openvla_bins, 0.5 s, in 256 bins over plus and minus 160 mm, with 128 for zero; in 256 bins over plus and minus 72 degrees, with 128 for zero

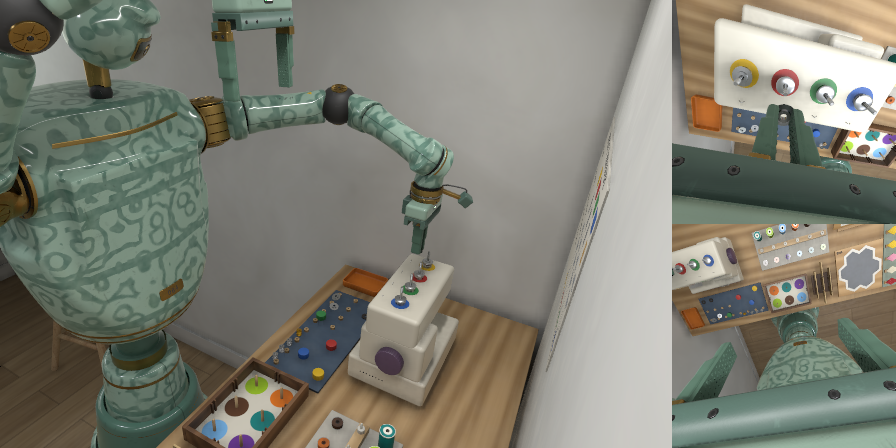R -106 -196 652, 1 90 44, -50 38 -78, 110. L 188 51 1065, -5 89 46, -49 38 -78, 13. Base. Camera 847, 4 -88 -46

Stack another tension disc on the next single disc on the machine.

128 128 128 128 128 128 255 133 141 132 128 128 128 22 128 128 128
